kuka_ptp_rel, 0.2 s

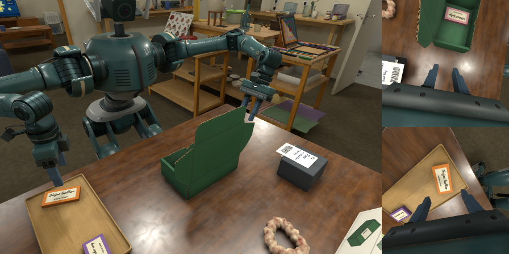R joints 124 90 -118 124 -86 96 -32, 324 -387 855, -1 1 -100, -92 40 2, 73. L joints 108 46 -105 81 -56 75 -61, 533 197 911, 1 -43 -90, -100 3 -2, 34. Torso joints 257. Base. Camera 910 -438 1314, -61 58 -54, 68 73 2

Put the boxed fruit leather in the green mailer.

R: PTP_REL {A1 -1.17, A2 0.64, A3 -0.53, A4 0.02, A5 -1.19, A6 -1.09, A7 0.62}
